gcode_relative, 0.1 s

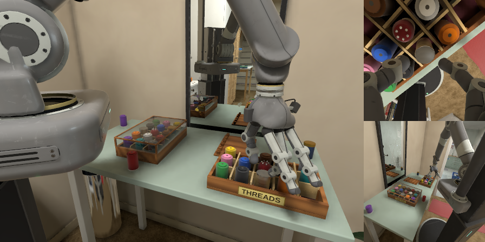R 538 10 100, 2 -4 -100, 11 -99 4, 46, tips 0 -36 176, 30 121 160, 0 33 178, -30 121 161. Base. Camera 222 -392 375, 23 92 -32, 97 -24 -1

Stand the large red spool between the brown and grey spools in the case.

G91 G1 X-17.0 Y12.0 Z7.4 A-0.2 B0.6 C1.2 S45.3
